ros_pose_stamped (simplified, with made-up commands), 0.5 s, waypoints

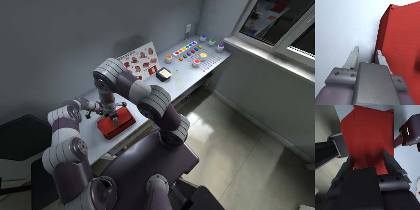R 424 9 167, 1 21 -98, 100 -4 0, 86. L 568 11 80, -2 -43 -91, -100 4 0, 50. Base. Camera -5 -42 879, 39 -32 -86, -63 -78 0
right_pose: {position: {x: 0.4243, y: 0.0091, z: 0.1672}, orientation: {x: -0.716, y: -0.690, z: -0.075, w: 0.071}}
right_gripper: {position: 0.0865}
left_pose: {position: {x: 0.5681, y: 0.0108, z: 0.0797}, orientation: {x: 0.678, y: -0.702, z: 0.151, w: 0.157}}
left_gripper: {position: 0.0504}
base: {forward: 0.0000, left: 0.0000, turn_left: 0.000}

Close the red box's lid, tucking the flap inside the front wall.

right_pose: {position: {x: 0.4409, y: 0.0080, z: 0.1353}, orientation: {x: -0.716, y: -0.690, z: -0.075, w: 0.074}}
right_gripper: {position: 0.0820}
left_pose: {position: {x: 0.5685, y: 0.0109, z: 0.0795}, orientation: {x: 0.678, y: -0.702, z: 0.151, w: 0.157}}
base: {forward: 0.0000, left: -0.0002, turn_left: 0.000}
